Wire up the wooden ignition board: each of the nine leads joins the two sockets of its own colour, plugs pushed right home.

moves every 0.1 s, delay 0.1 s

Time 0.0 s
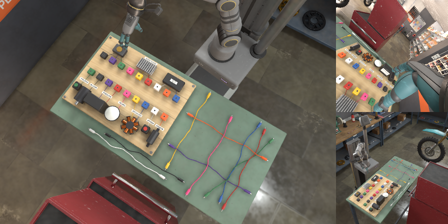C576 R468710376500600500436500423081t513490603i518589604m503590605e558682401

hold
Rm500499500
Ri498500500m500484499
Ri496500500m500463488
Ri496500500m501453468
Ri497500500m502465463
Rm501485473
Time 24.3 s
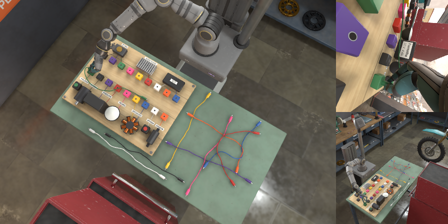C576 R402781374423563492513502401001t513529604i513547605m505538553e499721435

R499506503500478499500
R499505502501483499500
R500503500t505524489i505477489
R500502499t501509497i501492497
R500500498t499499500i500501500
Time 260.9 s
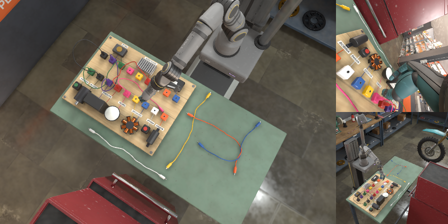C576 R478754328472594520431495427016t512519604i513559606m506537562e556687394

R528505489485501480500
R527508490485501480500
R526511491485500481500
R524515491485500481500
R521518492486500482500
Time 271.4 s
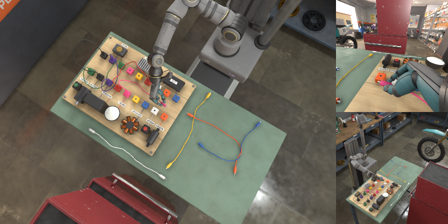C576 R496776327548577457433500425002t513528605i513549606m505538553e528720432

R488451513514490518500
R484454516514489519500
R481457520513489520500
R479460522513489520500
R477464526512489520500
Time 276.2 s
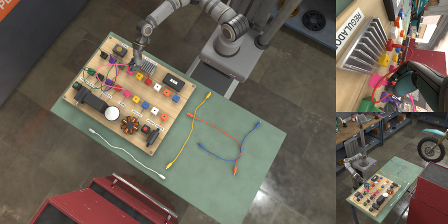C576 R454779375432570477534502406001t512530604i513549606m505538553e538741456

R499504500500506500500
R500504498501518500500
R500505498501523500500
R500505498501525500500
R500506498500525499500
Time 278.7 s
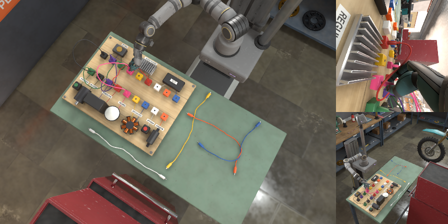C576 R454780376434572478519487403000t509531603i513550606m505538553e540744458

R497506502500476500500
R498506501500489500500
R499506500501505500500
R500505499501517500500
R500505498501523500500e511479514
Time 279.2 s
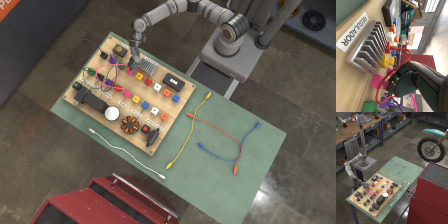C576 R454780376440571463540487409000t509532603i513550606m505538553e537752454

R500505498501525500500e509470511
R500505498500524499500
R500505499500518500500
hold
hold
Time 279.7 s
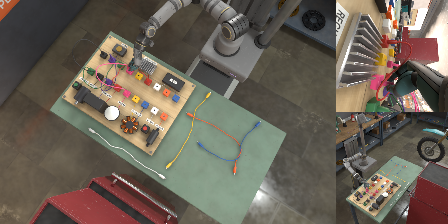C576 R454781375432572483511487401000t508532603i513550606m505538553e540740458

hold
hold
hold
R499505501502496500500
R499505502503493502500
R499506502503489503500
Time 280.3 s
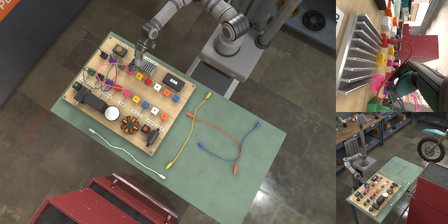C576 R454781375431571485508487401000t508532603i513550606m505538553e541738459

R498506502503487504500
R497506502503484503500
R497506503502480502500
R496506503502477500500
R496506503501477500500
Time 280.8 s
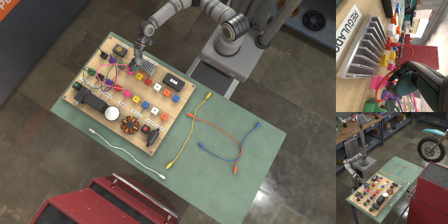C576 R454781375432569475527491404000t508532603i513550606m505538553e540748458

R497506502501489500500
R498506500500504500500
R499506499501517499500
R500506498501524499500e510477513
R500506498501526499500e508462509
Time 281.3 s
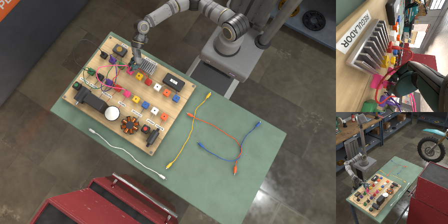C576 R454781376435569468536491407000t508533603i513550606m505538553e539751456

R500506498500525500500
R500504499500517500500
R500504500500510500500
hold
hold
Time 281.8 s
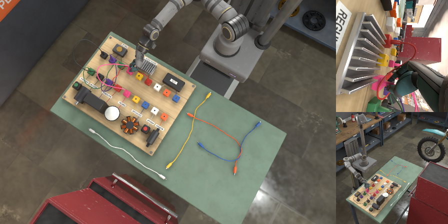C576 R454781375429569487509491401000t508532603i513550606m505538553e541736458

hold
hold
R497504502501493500500
R496505503501485500500
R496506504501478500500
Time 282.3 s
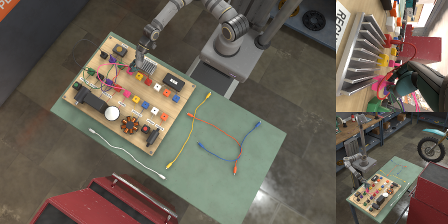C576 R454782375429569486511492401000t508532603i513550606m505538553e541736458

R496506504500475499500
R496507504500474499500
R496507503500475500500
R497505501500481500500
R497503500t507527486
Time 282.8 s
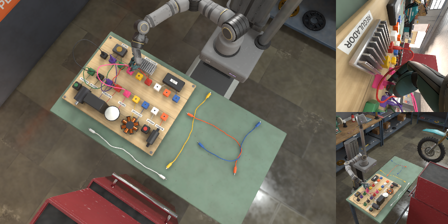C576 R454782376437569464542491410000t509533603i513550606m505538553e538753456

R498501499t506520492i505474488m500500502
R498500498t504507498i502488495m500500504
R498500498t503491501i500504499m500498507
Rt503488501i500507499m500499507
Rt502488501i500508499
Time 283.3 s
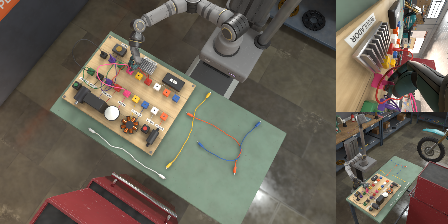C576 R454782376439569460548491412003t512528604i513552605m505536558e536754453

Rt500493501
Rt500499500i500502500m500500501
R501498500t500499500i500501500m500500501
R503495502
R507491504
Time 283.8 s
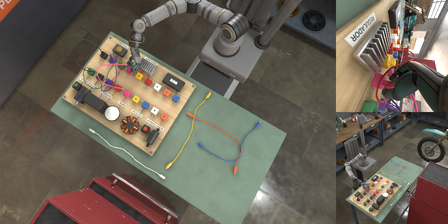C576 R454781376439569460548491413015t513520604i513559605m505536562e536754453

R510487506
R513484508
R515481510
R516479511e512494513
R513483509
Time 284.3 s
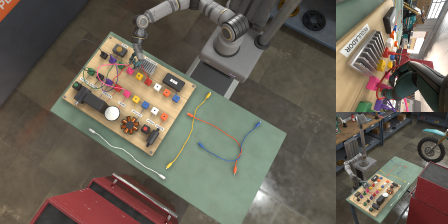C576 R458776379439569460548491412016t513519604i513559605m505537562e539751457

R509489505
hold
hold
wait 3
R502496501
R503490502
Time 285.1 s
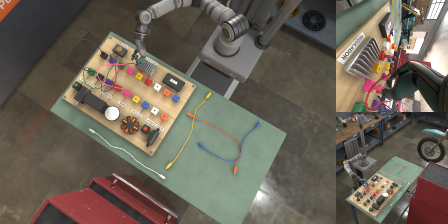C576 R461772380439569460548491413016t513519604i513559605m505537562e542750460

R507482503
R510474504501500499500
R518467503503499496500
R526463500506497491500
R536465494510496486500
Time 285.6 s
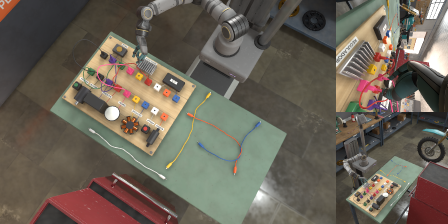C576 R464765382440570461548492413016t513519604i513559605m505537562e544746461

R543471488513495482500e497465494
R548480481514494480500e496467491
R550487478515494480500
R551493475515493480500
R551496473515493480500
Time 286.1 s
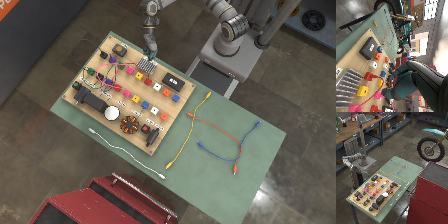C576 R481755377460587470551494415016t513519604i513559605m505537562e543733460

R551498473515494480500
R550499472516494481500
R550500472516494481500
R551500472516493481500e485484473
R551500472516493481500e484487471
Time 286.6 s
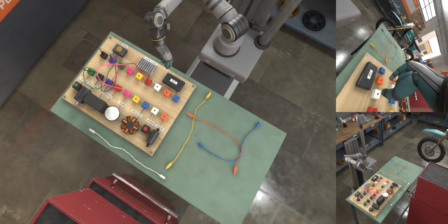C576 R502754367487598487557496418016t513519604i513559605m505537562e539722452

R551500473517493482500e483488468
R551500473517493482500
R551500472517493482500
R551500472517493482500
R551501472518493482500
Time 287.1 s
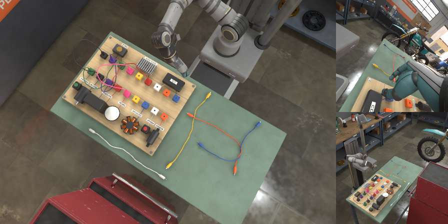C576 R523754357513599509564498423016t513519604i513559605m505537562e533717440

R551504473518493483500
R551508473518493483500
R549514474518494484500
R546521475518494484500
R539527478517494485500e487521456
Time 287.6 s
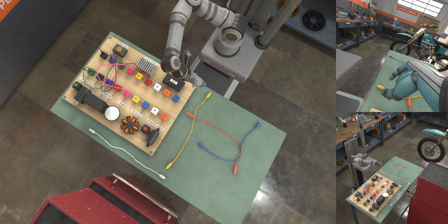C576 R543756346534588534571500430016t513519604i513559605m505537562e527716422

R531530483515494487500
R521526488511496490500
R513520493508497493500
R507512496
R503507498
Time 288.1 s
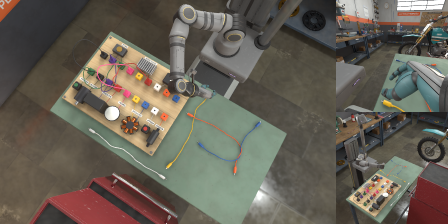C576 R555766340545573552576500435016t513519604i513559605m505537562e522723408

hold
hold
R500501500
hold
R500500500
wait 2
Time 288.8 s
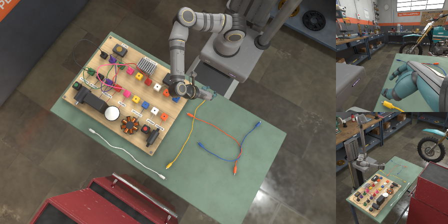C576 R556768339546571554576500435016t513519604i513559605m505537562e522725406

R500513500
R499528501
R499543501500501500500
R499550501
R500548500
R500542500
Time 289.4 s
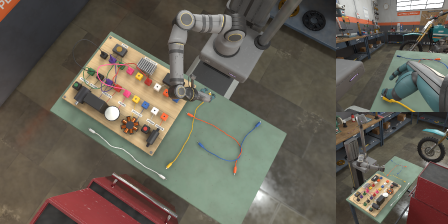C576 R556778339546571554576500435016t513519604i513559605m505537562e521729405

R500530500
R500520500e498513498
R499512500
R499508500
hold
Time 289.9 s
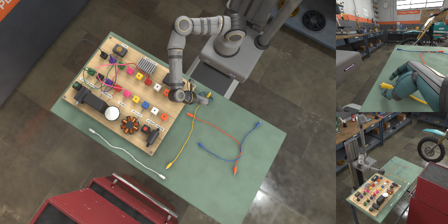C576 R556791340546571553576500435016t513519604i513559605m505537562e520735404

hold
hold
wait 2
R500502500
R499505500t500503500i500499500
Rt500505500i500497500
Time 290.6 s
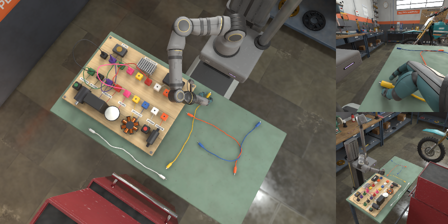C576 R556792340546571553576500435016t513519604i513559605m505537562e520736404

hold
R500502500t499505500i500497501
Rt499505500i500497501
Ri500496500
Rt499505500i500494500
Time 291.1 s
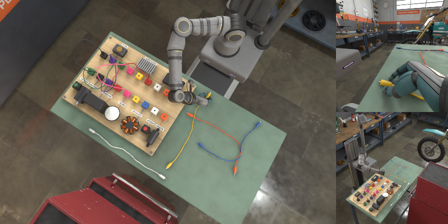C576 R556793339546571553575500434008t514525605i513556606m505537562e519736404

Rt499505500i500493500
Rt499505500i500493500
Rt499505500i500491499
Ri501490499
Rt499506498i500490497
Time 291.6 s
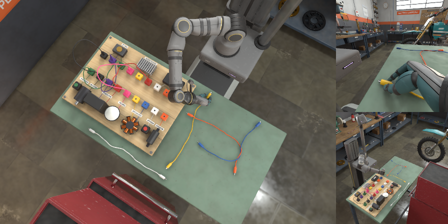C576 R556792339546571553575500434002t514530605i513552607m505537562e519736404

Rt500513495i502483494m500500498
Rt501520491i504477489m500500497
Rt502521490i504477489
Rt502522490i505476489m500500497
Rt502522491
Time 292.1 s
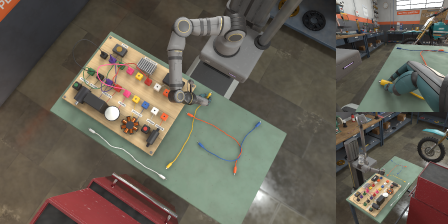C576 R556793339546571553576500435000t514531604i513550606m505537560e520736404

Rm500500497
hold
hold
R499498501m500500498
R499492501
R498483500
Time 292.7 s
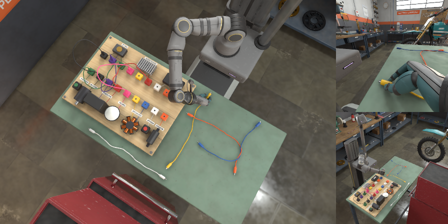C576 R556792339546571553576500435000t513531605i513550606m505537556e520736404

R498472498499501501500t501519493i504479492m500500498
R497461495496505503500t500513496i502485495
R495451491493510506500t500511496i502487496m500501498
R492444487490514510500
R490440483489517512500t501512496e511463525
